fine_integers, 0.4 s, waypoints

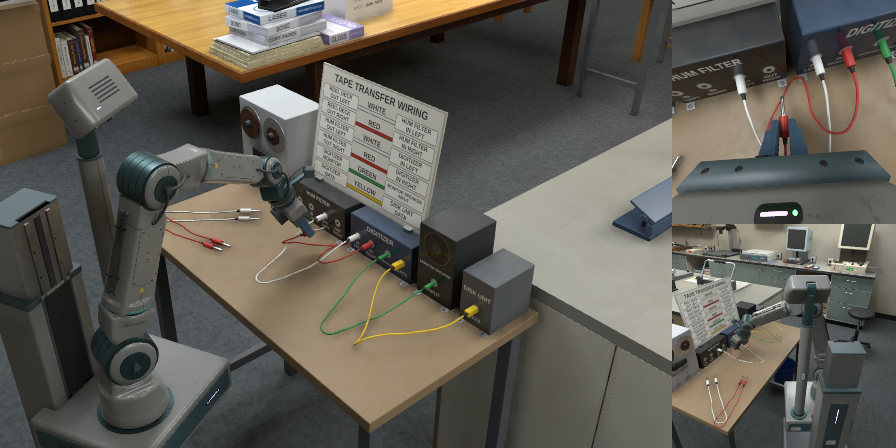R 236 514 70, 28 39 -87, 82 -58 0, 13. Base. Camera 976 -922 1086, -36 77 -53, 91 41 -1
23613,51389,6981,-25211,-13072,-6566,1263,0,0,0

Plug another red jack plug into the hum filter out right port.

24578,54216,5402,-23835,-14889,-6200,0,8,3,1
